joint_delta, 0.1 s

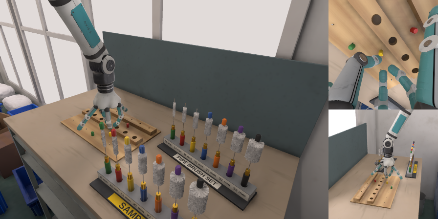R joints -27 46 106 0 28 105, 513 234 75, 1 0 -100, 21 -98 0, 21, tips 0 -19 147, 108 -35 133, 11 15 146, -11 15 147, -113 -37 129. Torso joints 841. Base. Camera 288 -454 517, 52 71 -47, 81 -58 2

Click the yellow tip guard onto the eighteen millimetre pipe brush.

R486518495506485508501i504499496m500500499r500500499l500500500 B500500500
